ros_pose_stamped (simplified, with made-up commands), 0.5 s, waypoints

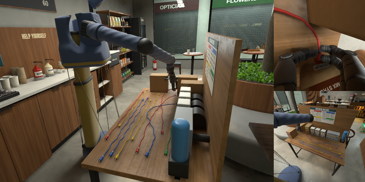R 858 -59 44, 25 29 -92, 27 90 36, 5, tips 0 -15 158, 15 10 161, -15 13 160. Base. Camera 543 -1743 637, -5 94 -34, 100 4 -5
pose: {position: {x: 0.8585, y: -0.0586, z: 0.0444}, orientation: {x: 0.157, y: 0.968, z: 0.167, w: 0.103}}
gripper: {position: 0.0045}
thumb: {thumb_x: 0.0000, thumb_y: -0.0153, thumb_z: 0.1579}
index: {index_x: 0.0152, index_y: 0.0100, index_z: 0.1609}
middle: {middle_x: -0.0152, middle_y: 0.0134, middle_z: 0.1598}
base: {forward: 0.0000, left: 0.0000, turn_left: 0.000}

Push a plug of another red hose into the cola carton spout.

pose: {position: {x: 0.8709, y: -0.0629, z: 0.0448}, orientation: {x: 0.158, y: 0.968, z: 0.167, w: 0.104}}
gripper: {position: 0.0000}
thumb: {thumb_x: 0.0000, thumb_y: 0.0034, thumb_z: 0.1464}
index: {index_x: 0.0152, index_y: -0.0060, index_z: 0.1507}
middle: {middle_x: -0.0152, middle_y: -0.0036, middle_z: 0.1508}
base: {forward: 0.0002, left: 0.0000, turn_left: 0.000}
